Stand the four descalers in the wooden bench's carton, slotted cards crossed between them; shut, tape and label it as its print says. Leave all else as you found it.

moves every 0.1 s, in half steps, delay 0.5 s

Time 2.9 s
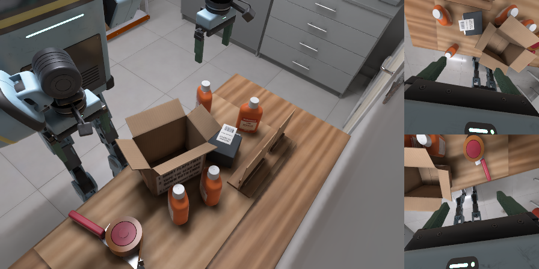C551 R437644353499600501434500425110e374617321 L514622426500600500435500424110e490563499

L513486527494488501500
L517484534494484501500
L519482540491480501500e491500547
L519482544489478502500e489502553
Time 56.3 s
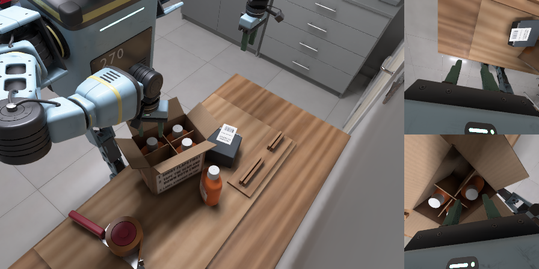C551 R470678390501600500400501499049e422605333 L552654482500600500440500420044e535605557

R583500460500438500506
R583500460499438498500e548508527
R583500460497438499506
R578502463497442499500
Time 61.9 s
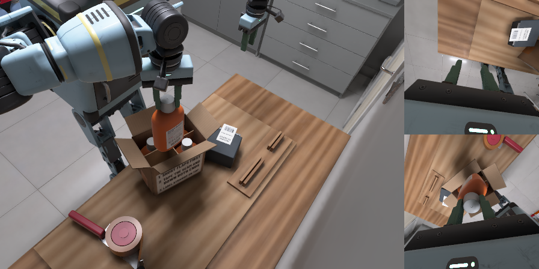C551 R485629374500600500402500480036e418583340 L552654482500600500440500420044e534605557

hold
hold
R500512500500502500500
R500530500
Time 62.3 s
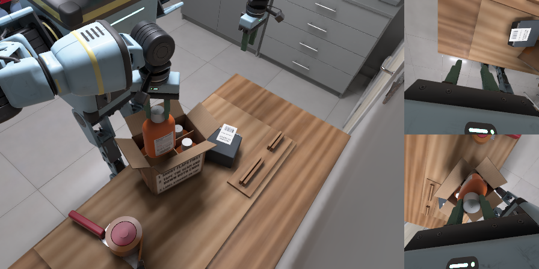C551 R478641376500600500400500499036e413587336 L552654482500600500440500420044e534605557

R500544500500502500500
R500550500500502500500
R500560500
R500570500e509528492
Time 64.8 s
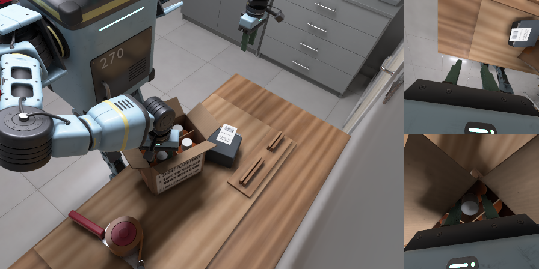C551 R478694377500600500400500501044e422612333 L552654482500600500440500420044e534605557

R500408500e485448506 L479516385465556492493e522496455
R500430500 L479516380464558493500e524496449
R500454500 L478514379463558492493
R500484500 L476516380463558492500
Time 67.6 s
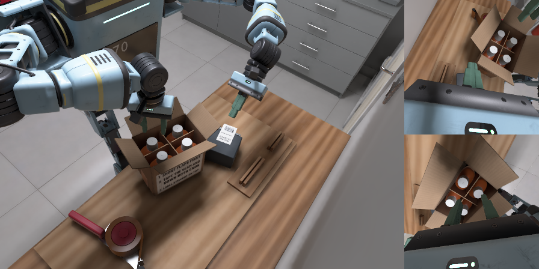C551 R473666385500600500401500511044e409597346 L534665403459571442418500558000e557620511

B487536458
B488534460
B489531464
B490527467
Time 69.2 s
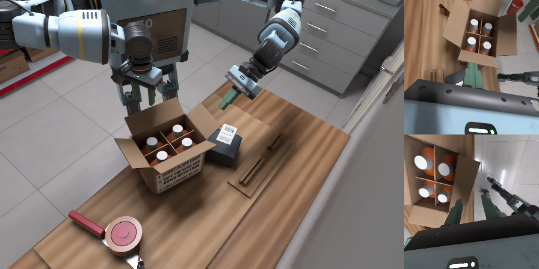C551 R462666415500600500410500544044e389597402 L526665411442571460443500582000e586620504

R507502512509506495500
R512500521514510492500
R519500528519512489500
R523498535522516487500e492510498
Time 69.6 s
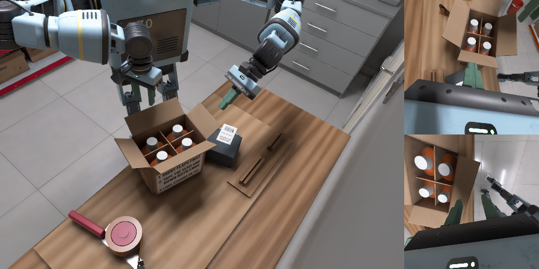C551 R463666415500600500410500544044e388597402 L526665411442571459443500582000e586620504

R529494541528520484500e490510499
R534488547531524482500e487516498
R538482549537528481500e486520496
R543474549543532479500e485522497
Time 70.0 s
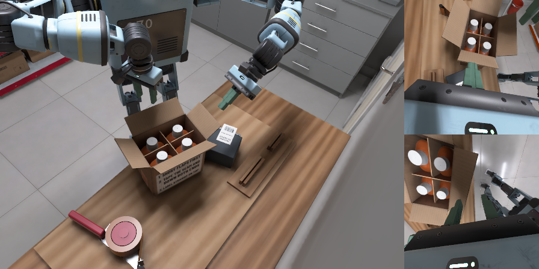C551 R465666418505600508413500549044e388599402 L526665411442571460443500582000e586620504

R546464547548536479500e482526497
R550450542552542479500e481526499
R552444537558546480500e479532500
R554432524563548482500e479532500
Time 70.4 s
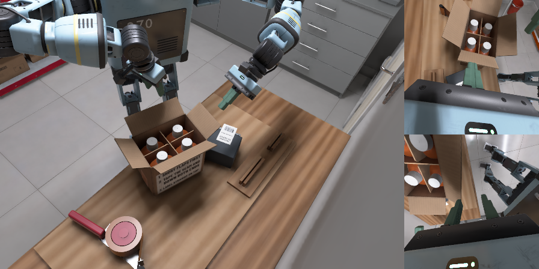C551 R471664427520594526422499562044e386601401 L526665411442571459443500582000e586620504

R553424508569550483500e478532501
R551418489573554485500
R549412469577556485500
R541416448581558488500
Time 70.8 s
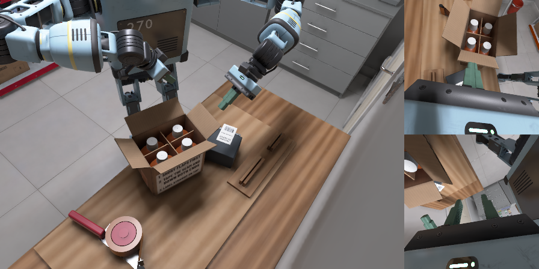C551 R482655437544575549442482579044e383607401 L526665411442571460443500582000e586620504

R532420424584560490500
R522430404590560491500
R510446386593560492500
R497464372594562494500
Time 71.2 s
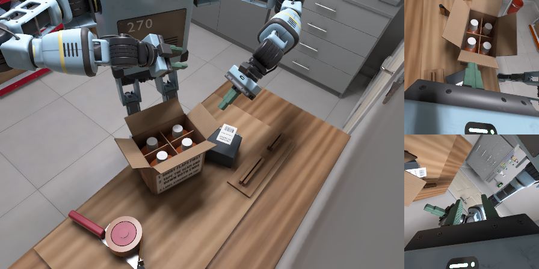C551 R493638437573540556470445578044e378613401 L526665411442571459443500582000e586620504

R484484366596560495500
R474504369599558495500
R468522382600554497500e482524508
R468536401600550497500e490524506
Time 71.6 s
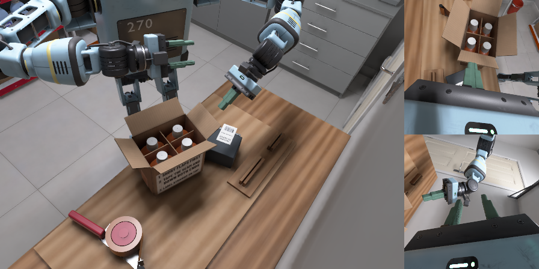C551 R500622419595504531493407536044e372621403 L526665411442571460443500582000e586620504

R472550424599546495500e499520503
R476554447599546495500
R479566468597544496500
R478572485592542499500
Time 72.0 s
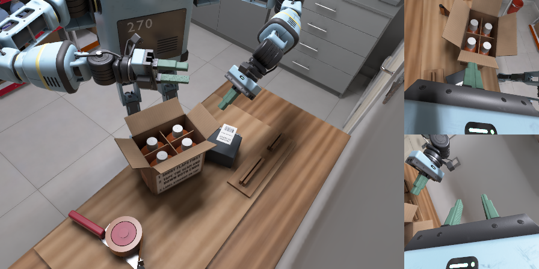C551 R495619391599495485490406466044e366626405 L526665411442571460443500582000e586620504

R474574495585540506500
R468574498574540512500
R462570499565538520500
R457564497555534526500
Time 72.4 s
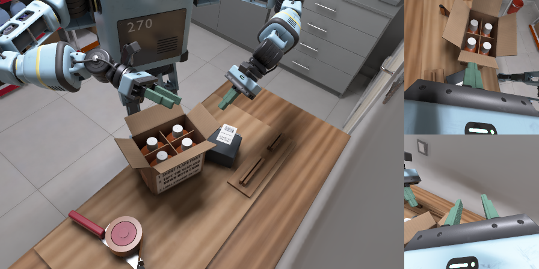C551 R489630376588517455467454418044e365630406 L526665411442571459443500582000e586620504

R452556498546528531500
R450548501540522537500
R449536504536518537500
R451526508532514535500
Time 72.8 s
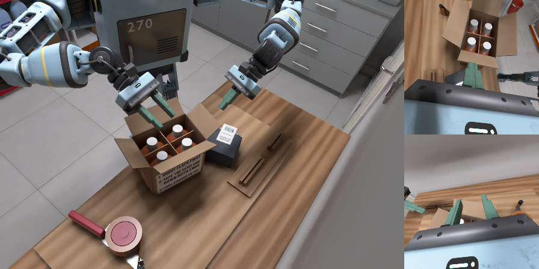C551 R483647375571551451441503419044e369631405 L526665411442571460443500582000e586620504

R451518512529510534500
R454510516528506532500
R460502519526504529500
R464498518524502525500
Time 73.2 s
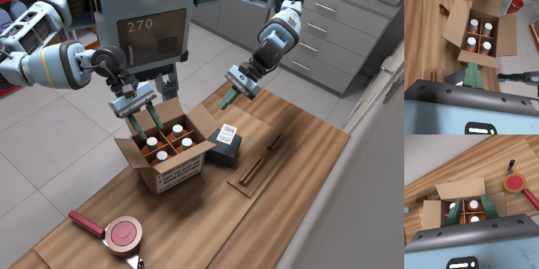C551 R472658375545580461424511435044e373629403 L526665411442571460443500582000e586620504

R469494518520502523500
R472492519518502519500
R477492516515500514500
R481492511512500512500
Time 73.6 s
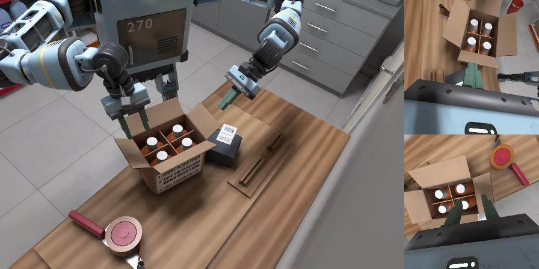C551 R462661378522595478418506443044e376625401 L526665411442571460443500582000e586620504

R484492509511500510500
R491494508509500507500e502488499
R496498505
hold
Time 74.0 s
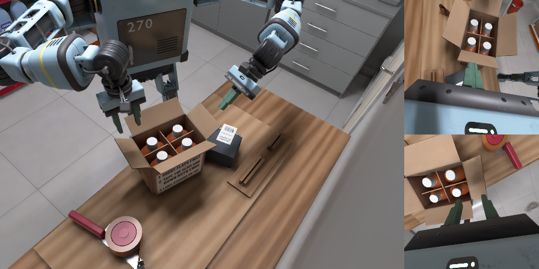C551 R456660382506600493417501444044e380623401 L526665411442571460443500582000e586620504

hold
hold
L501514497
R502502499500498500517 L500532496
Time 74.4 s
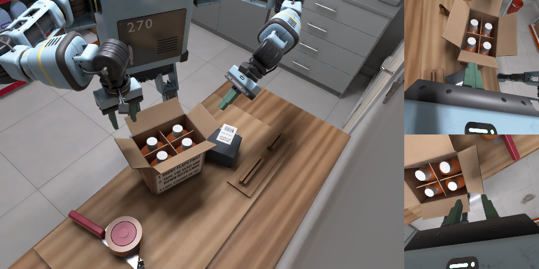C551 R453658384500600500417500444044e381621400 L526665411442571460443500582000e586620504

R504514495 L495554491
R507530491500500500540 L489564485
R513552486500502500539 L479550480500502500500
R516568484498500501536 L471522478e483506471
R515576489 L469492479500500500500e484488472
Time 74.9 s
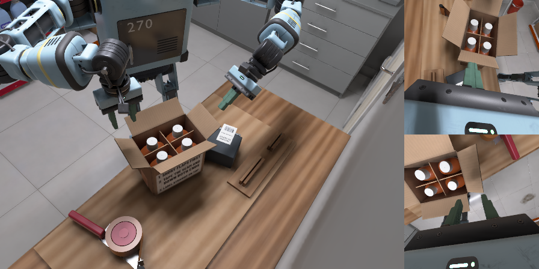C551 R453658384500600500417500444044e380621400 L526666411442571459443500582000e586620504

R510576494500500500500 L473474481e487482478
R511562503 L473466481e487482478
R515542510 L467470480e485484474
R520506514 L465474476e481484472
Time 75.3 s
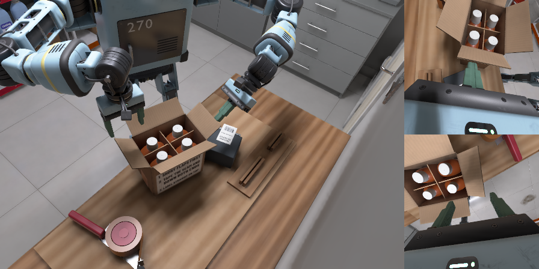C551 R454665382500600500417500444089e382624400 L524678408442571460444500583000e584627500

R524478518 L463484476e477490469
R530464520 L462490474e475494468
R531468521 L460502475e474500467
R535474524 L465514476e476506470
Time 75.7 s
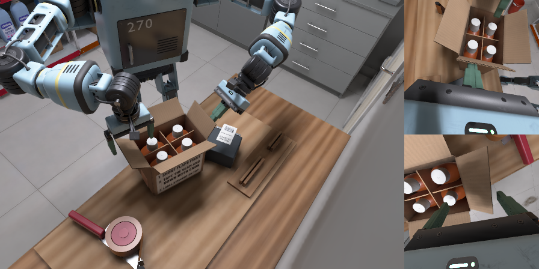C551 R457680381500600500417500444110e384630400 L517674403442571460444500583000e580624495

R537480524 L469524479e478512474
R539486528 L482534490e485518486
R539496528 L496542498e494524497
R538510526 L505544504e499524503
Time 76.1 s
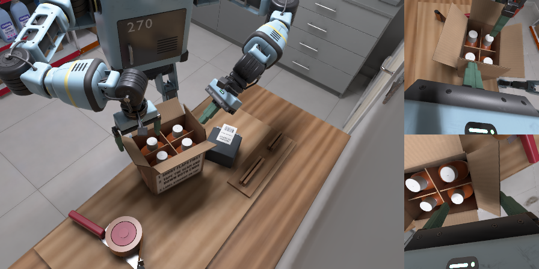C551 R462678384500600500417500444110e388629399 L509670398442571460444500583000e576621488

R537524524 L509540507e502520503
R530536520 L509528507e504512502
R522542515 L507514505502500499500e504504502
R515542510 L506508503e503500501
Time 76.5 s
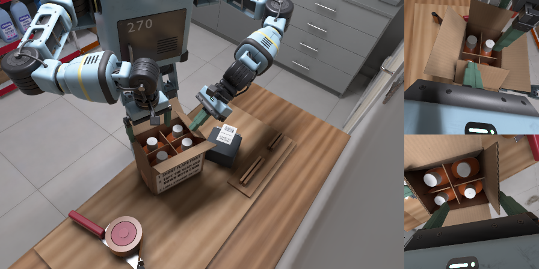C551 R469674389500600500417500444110e395628399 L503673394442571460444500583000e571623483

R510536506
R506522503
hold
hold
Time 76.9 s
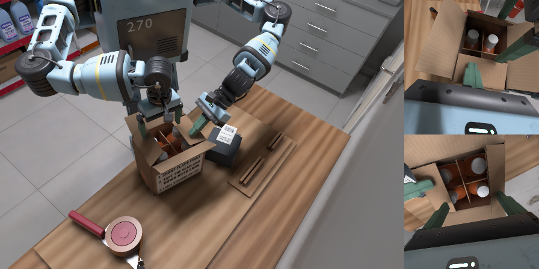C551 R477677394499600500417499444110e403630399 L503680394441570459444500583000e571627483

hold
hold
hold
L505484497
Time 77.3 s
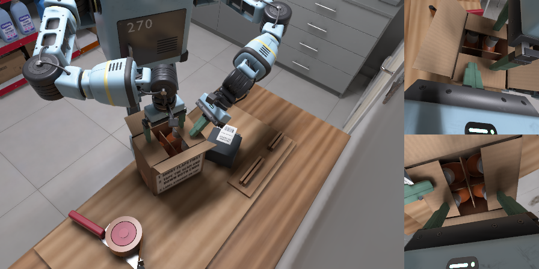C551 R480684396499600500417499444110e405633399 L504681394441570460444500583000e571628483

L513468490
L526446478
L539438463
L553444444e478484478
L558466429e463494464
